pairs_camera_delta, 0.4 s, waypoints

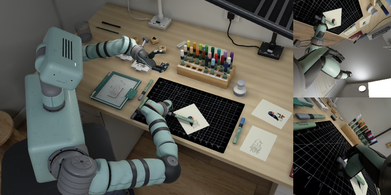R 97 73 1492, 21 56 80, 51 -76 40, 4, tips 14 27 90, 15 49 91, 6 38 53. L 70 -157 1335, 69 -11 -71, -30 -94 -14, 40, tips 13 -13 105, 18 -66 105, 4 -65 105. Camera 1195, -10 -65 -75

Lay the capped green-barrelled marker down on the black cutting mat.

R: position x=+2 y=+8 z=+10 rotation rx=+0.0 ry=+0.2 rz=+0.1 grip=-4 thumb thumb_x=+1 thumb_y=+13 thumb_z=-7 index index_x=+3 index_y=-13 index_z=-7 middle middle_x=+0 middle_y=+0 middle_z=+0 | L: position x=+0 y=+0 z=+0 grip=+1 thumb thumb_x=+0 thumb_y=+0 thumb_z=+0 index index_x=+0 index_y=+0 index_z=+0 middle middle_x=+0 middle_y=+0 middle_z=+0
